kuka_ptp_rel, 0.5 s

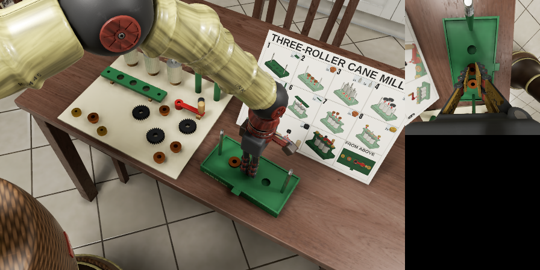R joints 0 45 24 74 0 37 -119, 700 0 58, 0 0 -100, -88 -48 0, 17. Torso joints 258. Camera 356 -373 898, 26 51 -82, 90 -44 1

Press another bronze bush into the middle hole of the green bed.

PTP_REL {A1 0.17, A2 2.10, A3 0.07, A4 -1.51, A5 0.77, A6 -0.56, A7 -1.30}
GRIP(16.6)
